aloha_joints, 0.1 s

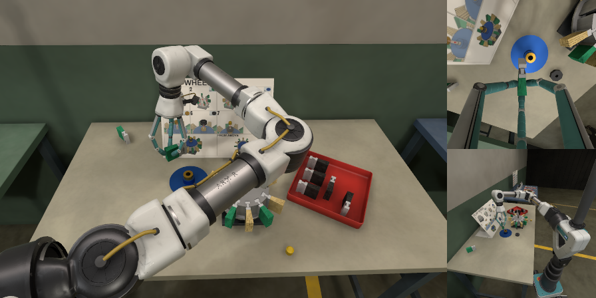R joints 117 76 -102 100 -74 97 42, 458 -361 150, -4 15 -99, -95 30 9, 18, tips 0 -14 199, 13 8 200, -14 8 200. Torso joints 296. Base. Camera -178 -308 752, 67 -26 -69, -35 -94 1
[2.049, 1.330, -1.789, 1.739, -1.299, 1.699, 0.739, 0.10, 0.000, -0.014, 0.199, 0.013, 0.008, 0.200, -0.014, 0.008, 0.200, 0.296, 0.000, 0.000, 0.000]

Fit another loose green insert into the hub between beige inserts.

[2.081, 1.496, -1.748, 1.771, -1.352, 1.736, 1.143, 0.02, 0.000, -0.004, 0.196, -0.001, -0.002, 0.195, -0.003, 0.003, 0.196, 0.296, 0.000, 0.000, 0.000]
